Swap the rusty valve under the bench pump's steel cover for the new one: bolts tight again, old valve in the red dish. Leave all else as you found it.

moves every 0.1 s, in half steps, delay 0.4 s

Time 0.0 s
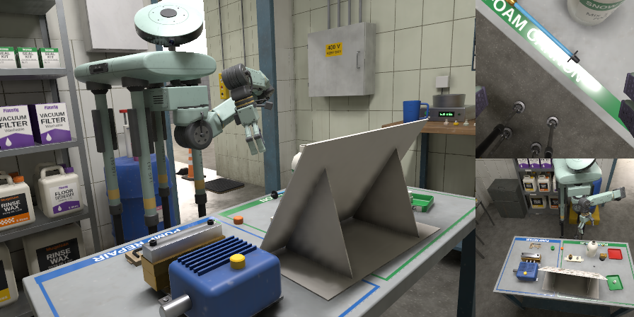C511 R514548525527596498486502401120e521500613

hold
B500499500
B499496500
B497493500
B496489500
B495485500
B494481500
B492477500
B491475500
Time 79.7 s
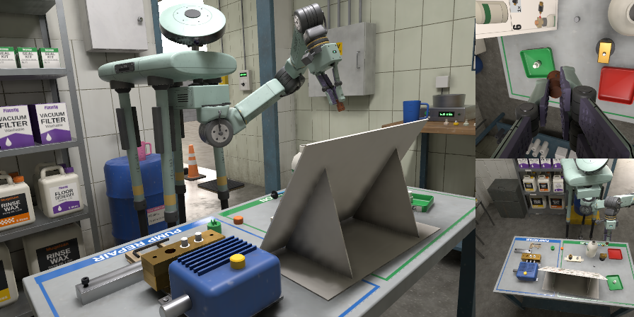C511 R572509502528594480441533573010e551492595

B506515500
B505512500
B503509500
B502506500
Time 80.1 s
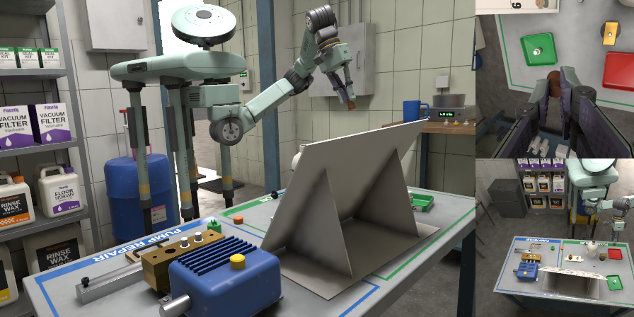C511 R580509507528594480441533573010e560492601

hold
hold
hold
hold
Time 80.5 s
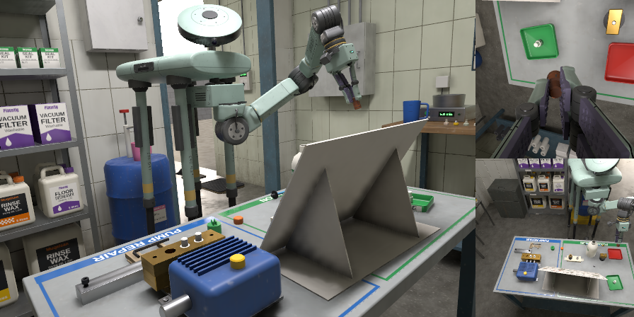C511 R586509511528594480441533573010e565492604

hold
R500514507503504499500
R498532518503508499500
R496560534507514500500
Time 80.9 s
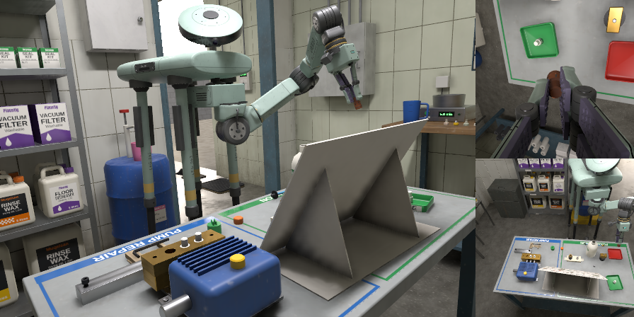C511 R586509511528594480441533573010e566492604

R493580546510520500500
R493600556514526497500
R494606559514526497500
R493610560514526500500
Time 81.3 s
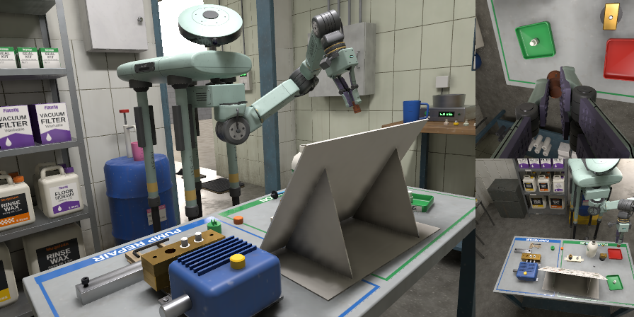C511 R586512513528594480443533575010e566493606

R492604558514526500500
R491602556514526500500
R491592552512524501500
R493584549512522501500
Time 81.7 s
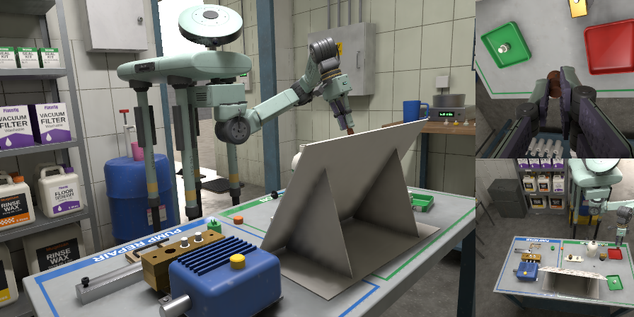C511 R585533524527595484458526587010e567505618

R495574543509520501500
R496556531507514500500
R496536519504508501500
R499516509503504499500
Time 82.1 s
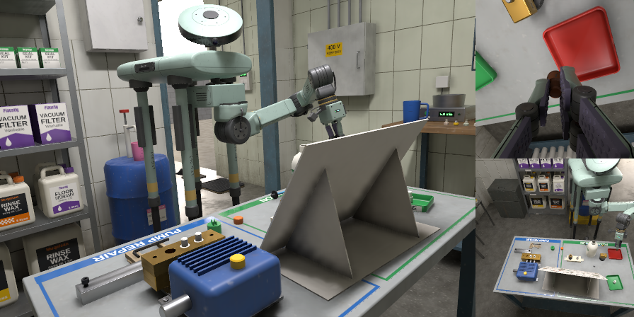C511 R583554536524596488475519595010e565518629

hold
hold
hold
R501508498
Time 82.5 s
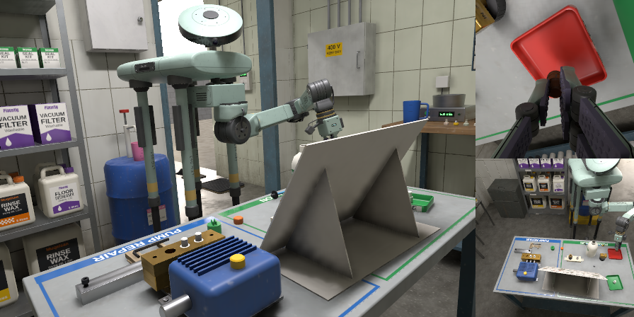C511 R582564541523597490484514598010e562525635

R499520497
R501538496
R501548496
R499548497
R499540497
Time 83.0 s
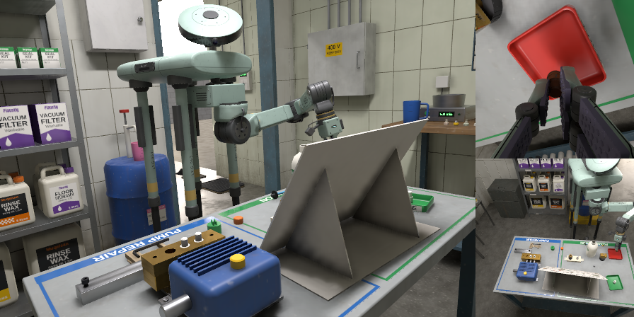C511 R582565541523597490484514598010e562526636

R500526500
R500514500
R499506502
R500502500
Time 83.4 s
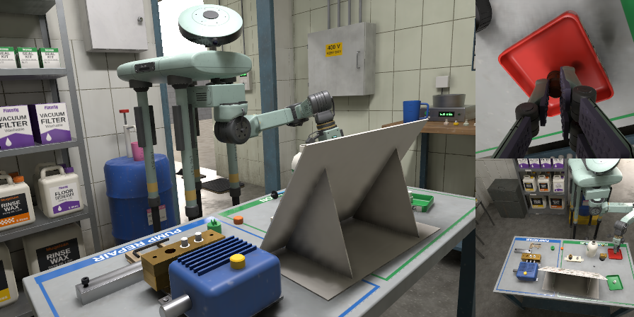C511 R582574540523597490484514598010e563530636

hold
hold
R500502500502500501520
hold
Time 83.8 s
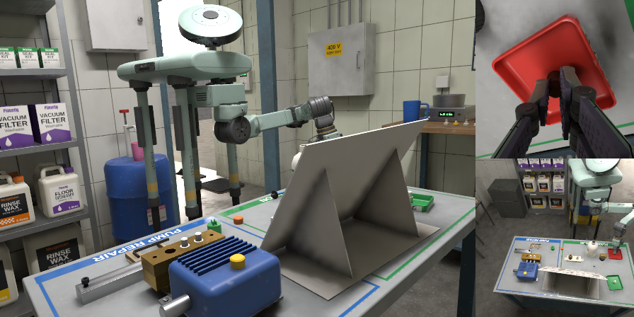C511 R582577540523597490484514598010e563532636

hold
hold
hold
hold
R500492500
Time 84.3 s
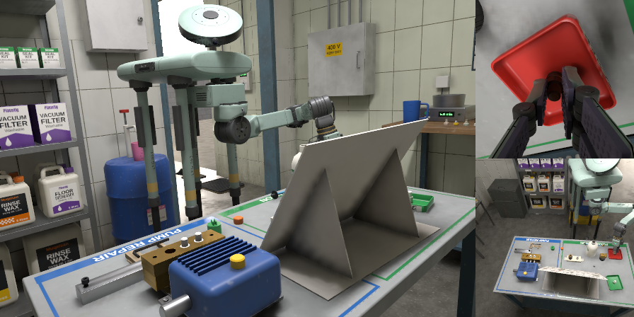C511 R582577540522597490484513598017e563531636

R499482502
R496462502
R492440504500502500500
R488418504500506500500
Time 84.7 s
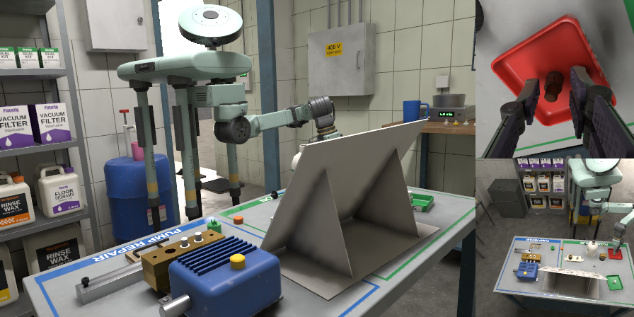C511 R582577540522597490484513598030e563531636

R483410503501510498500
R491414489504516498500e496430485
R511436462504520501500e510432461
R537462431506522502500
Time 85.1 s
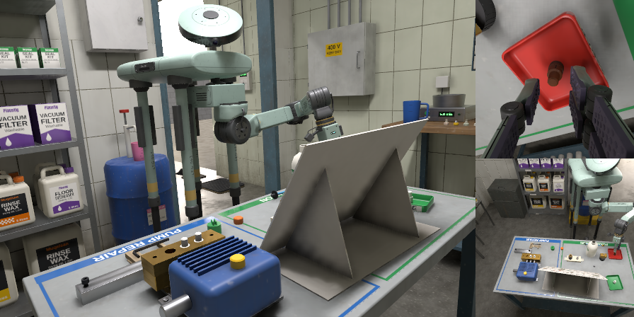C511 R581568541523597490485514598030e562528636

R560486405503524502500
R569502395503522502500
R571510396505522503500
R565520404507520504500
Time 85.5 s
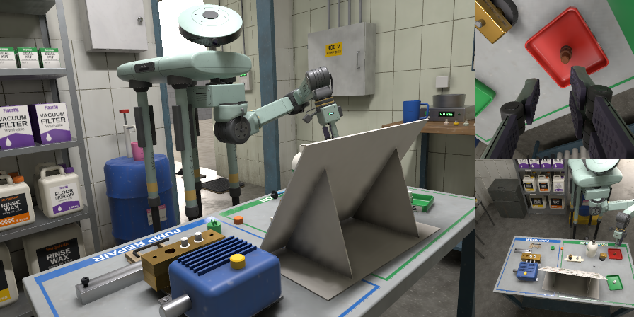C511 R580553538522597490494512599030e562515632

R562532412509520508500
R561542418509518511500
R559546424508518513500
R557546427508518513500
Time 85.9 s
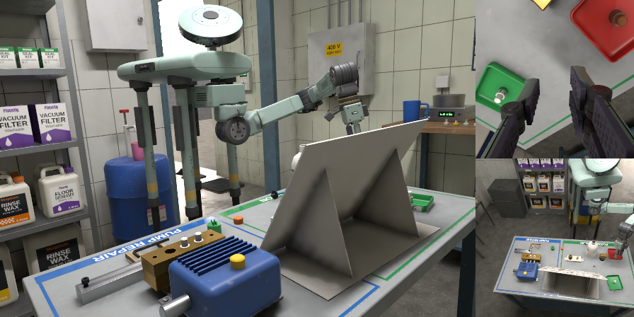C511 R595553516517598491512507599030e572513612

R554544428508518510500
R545536441506514509500
R534528458505510506500
R520518477503506502500
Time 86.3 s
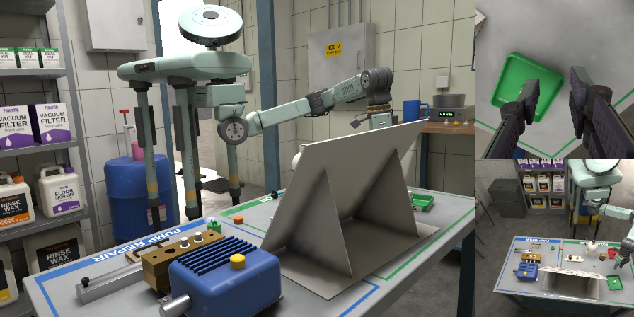C511 R607561500507600496524503597030e578516591

R510510490
hold
R500500500
hold
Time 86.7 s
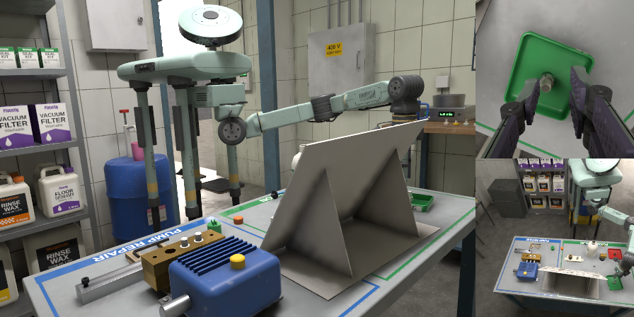C511 R615567489500600500533500594030e579520572

R501504498
R503510495
R507520490499500502500
R509530487
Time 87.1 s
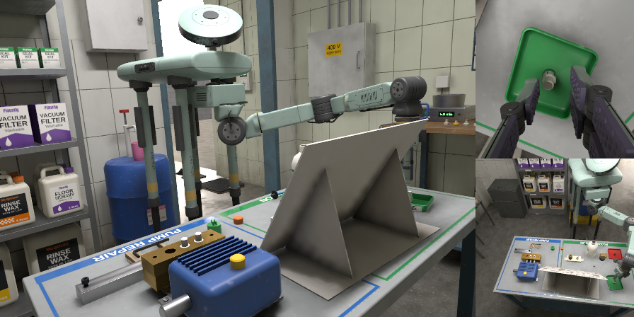C511 R615568488500600500534500594030e579520569

R511536488
R507536490
R503528495
R501518498
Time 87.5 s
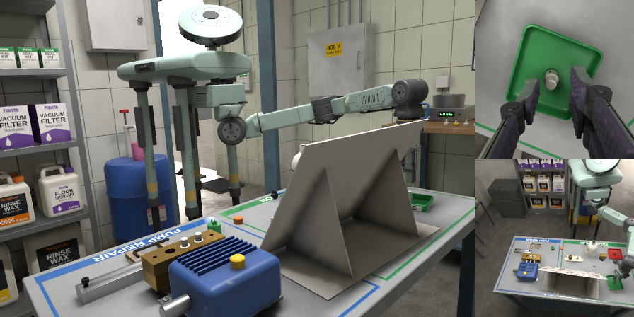C511 R616570487500600500534500594030e579521568

R500510500
hold
hold
hold
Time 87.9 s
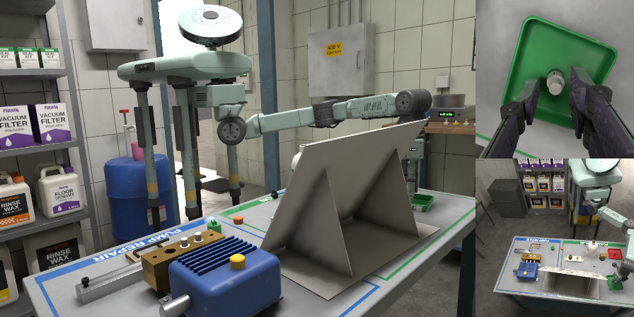C511 R617576485499600500534500594030e579525566

R500500500500500500470
hold
hold
hold
hold
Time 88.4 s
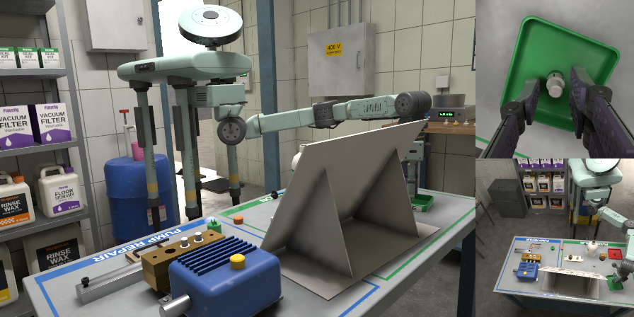C511 R617578485500600500534500594030e579526567

hold
hold
hold
R500498500
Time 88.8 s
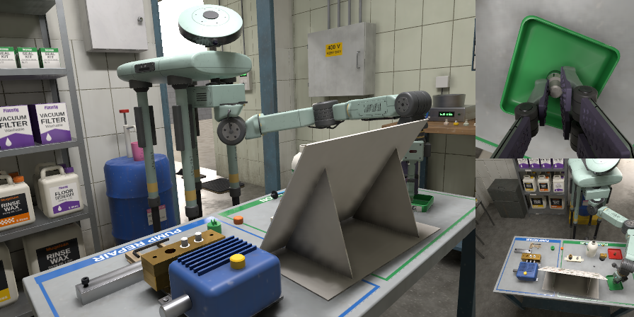C511 R617578485500600500534500594011e579526567

R500492500
R500482500
R500472500
R500462500
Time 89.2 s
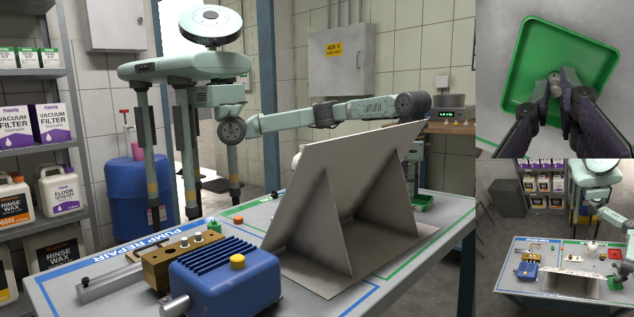C511 R617578485500600500534500594010e579526567

R500456500
R500458500
R500466500
R500478500
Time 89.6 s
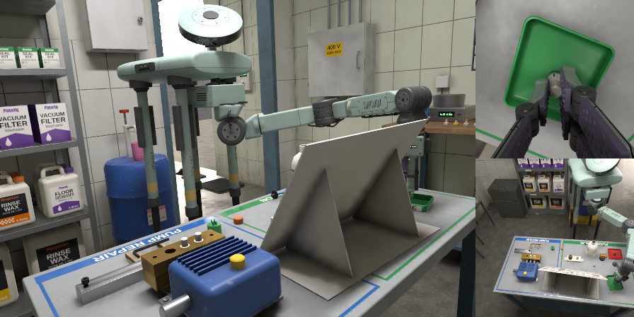C511 R617574485500600500534500594010e579524566

hold
hold
hold
R496486507499494497500
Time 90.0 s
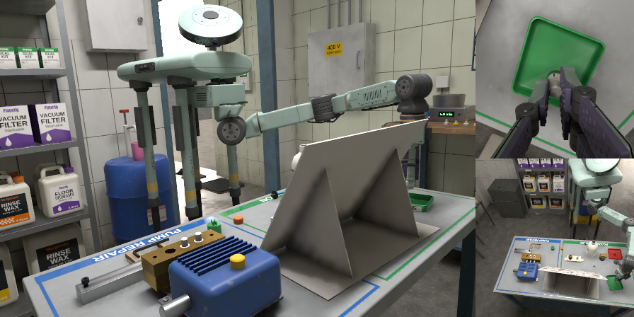C511 R618566485500600500534500594010e578520565

R487466515496484495500
R474438531494470491500
R461420546492460490500
R447416563490452490500
R437424575487448491500
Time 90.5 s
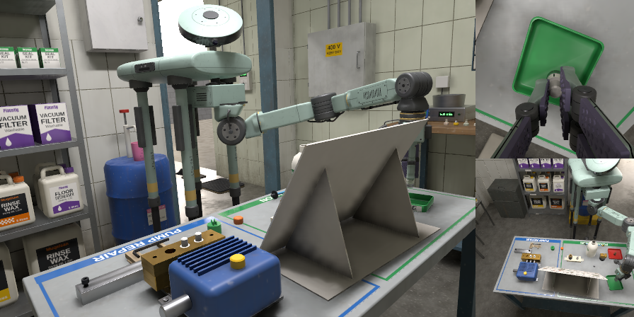C511 R617564485500600500533500595010e578519566

R431432584485446490500
R425432589484444492500e471464613
R425434589483446493500
R426438588482448495500
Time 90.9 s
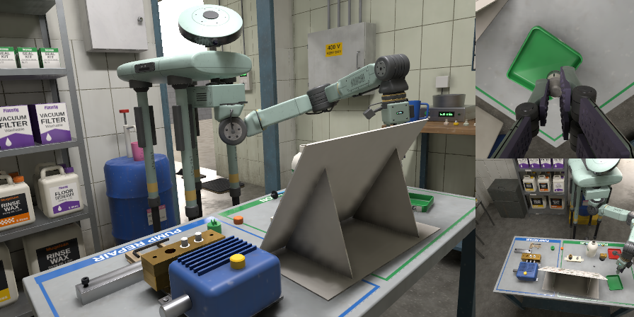C511 R610550494509599495507504600010e577510581

R428440584482450495500
R432442579482452495500
R450458560487464498500
R467472541491476499500
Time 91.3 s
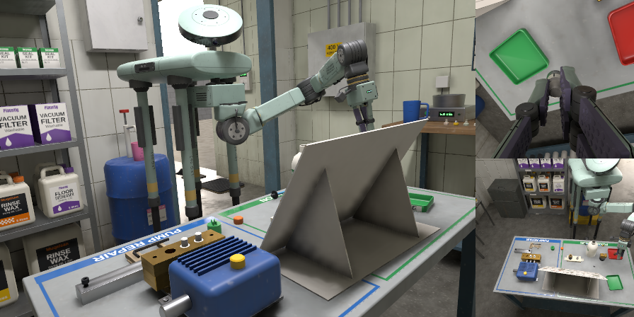C511 R596536511520597488471517594010e571503604

R485486519
R496496507499496502500
R500500500
R501500498
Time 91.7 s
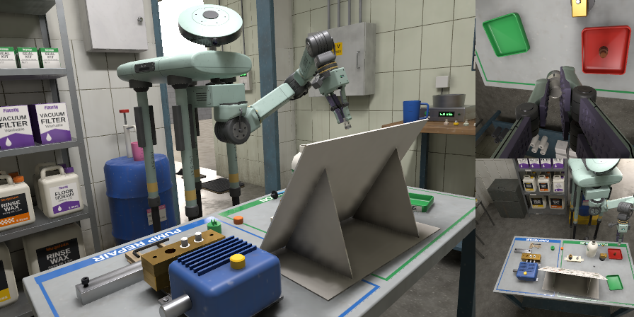C511 R583525526528595484446530579010e561497622

hold
hold
B500499500
B499497500
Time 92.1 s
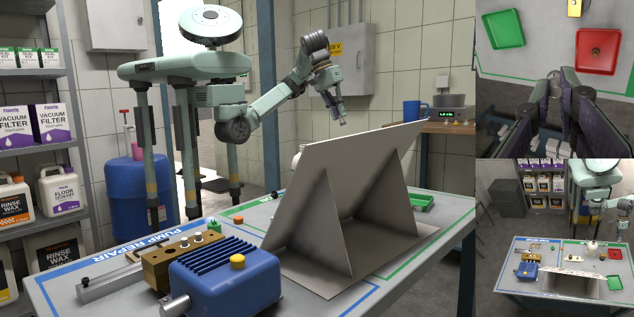C511 R580523529529594483440531574010e559497624

B498495500
B497492500
B496488500
B494485500
B493482500
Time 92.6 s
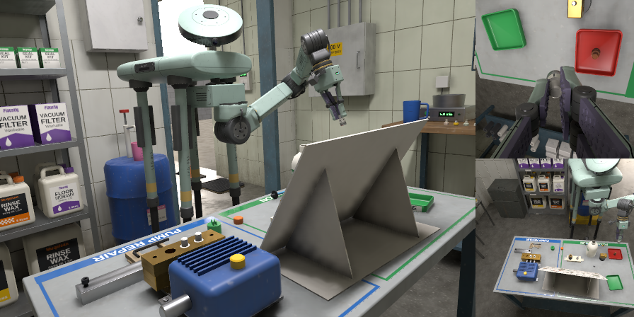C511 R580523529529594483440531574010e559496624

B492480500
B492477500
B491475500
B489472500
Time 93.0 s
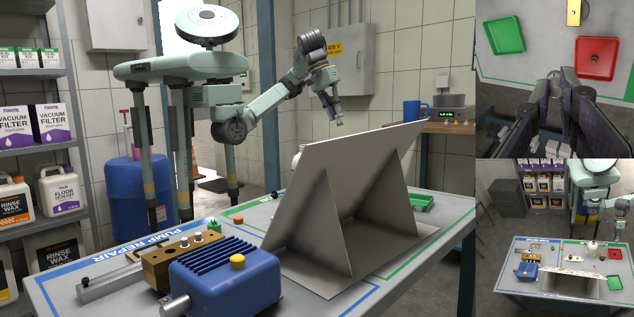C511 R576523526529594483440531574010e555497621

B488469500
B487466500
B487465500
B486463500
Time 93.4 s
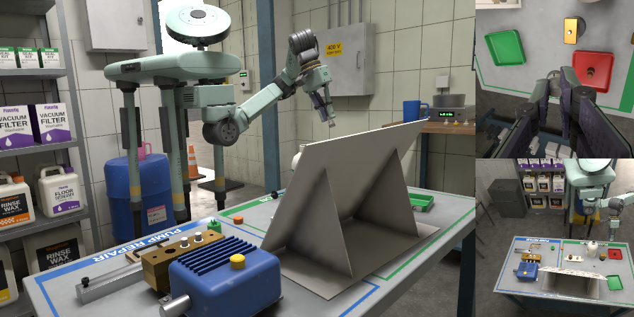C511 R569523522529594483440531574010e547497616

B486461500
B485459500
B484458500
B483456500
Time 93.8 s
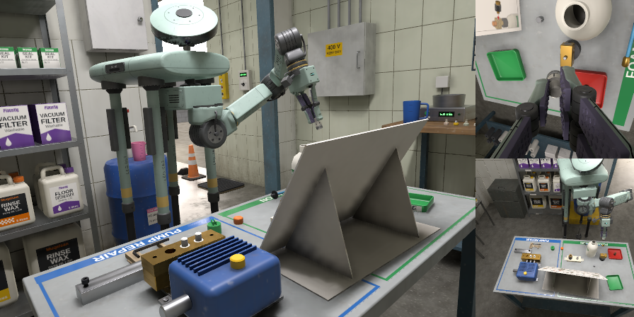C511 R556523514529594483440531574010e535496609

B483455500
B483453500
B483453500
B483453500
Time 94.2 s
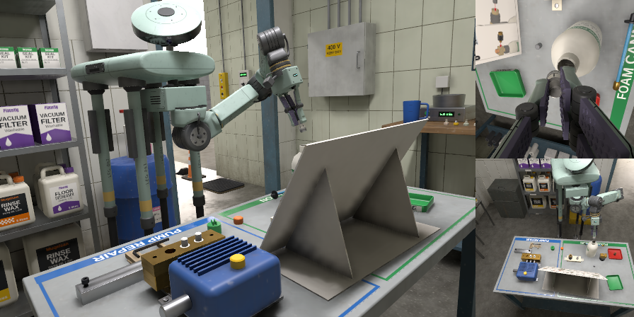C511 R541523504529594483440531574010e520496599

B482452501
B482451501
B482451500
B482451500
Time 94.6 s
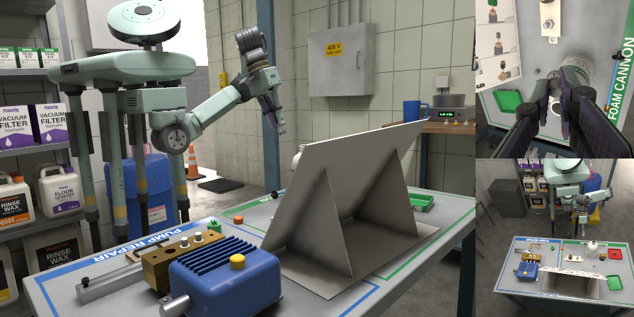C511 R524523493529594483440531574010e503496588

B481451500
B481451500
B482453500
B483453500
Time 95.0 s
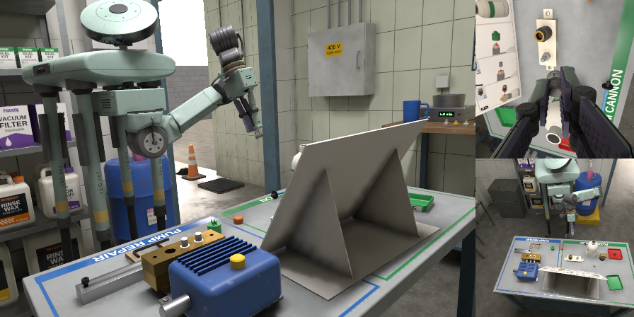C511 R507523482529594483440531574010e486496577

B484455500
B483455500
B483456500
B484459500
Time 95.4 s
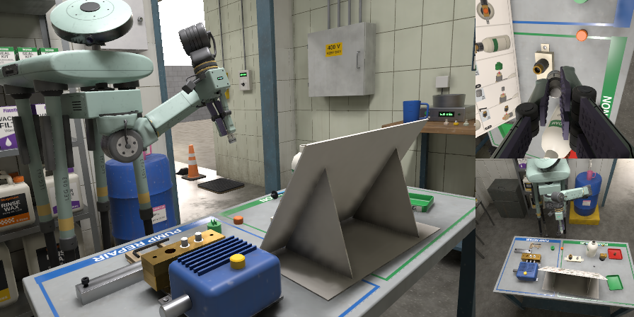C511 R489523471529594483440531574010e467496566

B485460500
B486462500
B487464500
B488466500
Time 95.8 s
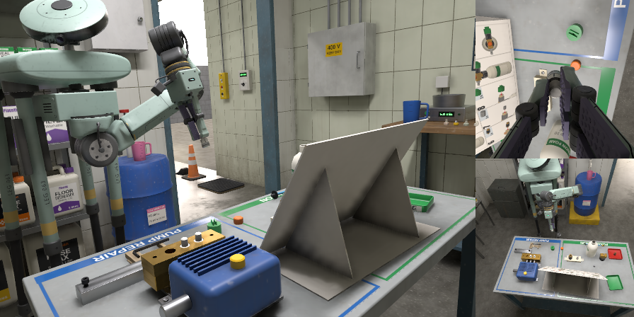C511 R472523460529594483440531574010e451496555

B488468500
B489471500
B490473500
B491475500
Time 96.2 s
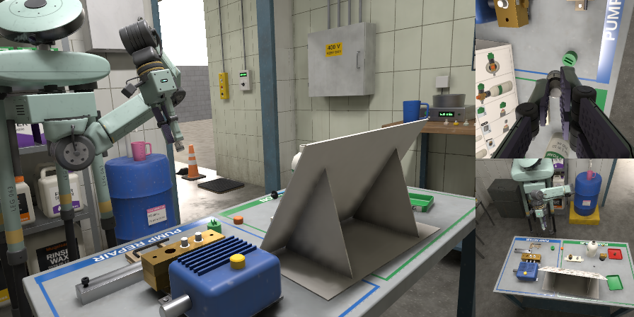C511 R458523451529594483440531574010e437496546

B492478500
B493481500
B494484500
B495487500
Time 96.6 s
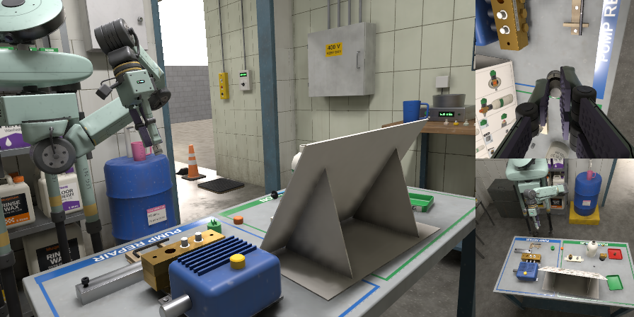C511 R447523444529594483440531574010e426496539

B496490500
B497493500
hold
hold
